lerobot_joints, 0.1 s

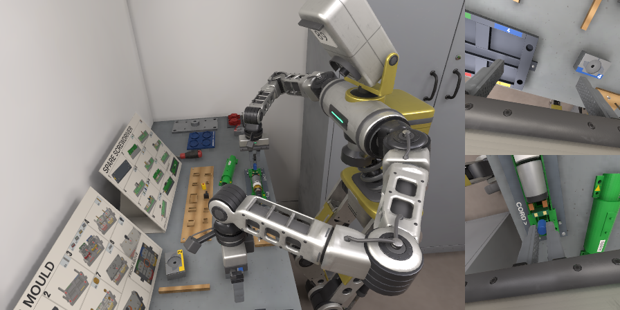R joints 53 72 -70 132 72 -87 -25, 307 -263 73, 0 0 -100, 99 -11 0, 13. L joints 77 56 -74 96 -97 96 -142, 465 297 153, 0 0 -100, 0 -100 0, 110. Torso joints 394. Base. Camera 496 765 758, -8 -85 -52, -99 14 -7
{"right_j1.pos": 53.2, "right_j2.pos": 71.6, "right_j3.pos": -69.8, "right_j4.pos": 132.1, "right_j5.pos": 71.8, "right_j6.pos": -86.6, "right_j7.pos": -24.7, "right_grip.pos": 12, "left_j1.pos": 77.0, "left_j2.pos": 56.3, "left_j3.pos": -73.6, "left_j4.pos": 96.0, "left_j5.pos": -96.5, "left_j6.pos": 96.2, "left_j7.pos": -141.7, "left_grip.pos": 100, "t1.pos": 393.9, "forward.pos": 0.0, "left.pos": 0.0, "turn_left.pos": 0.0}

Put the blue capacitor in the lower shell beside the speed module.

{"right_j1.pos": 50.9, "right_j2.pos": 71.0, "right_j3.pos": -71.3, "right_j4.pos": 130.8, "right_j5.pos": 68.6, "right_j6.pos": -84.2, "right_j7.pos": -24.8, "right_grip.pos": 9, "left_j1.pos": 77.1, "left_j2.pos": 56.3, "left_j3.pos": -73.6, "left_j4.pos": 96.0, "left_j5.pos": -96.6, "left_j6.pos": 96.2, "left_j7.pos": -141.6, "left_grip.pos": 100, "t1.pos": 394.0, "forward.pos": 0.0, "left.pos": 0.0, "turn_left.pos": 0.0}
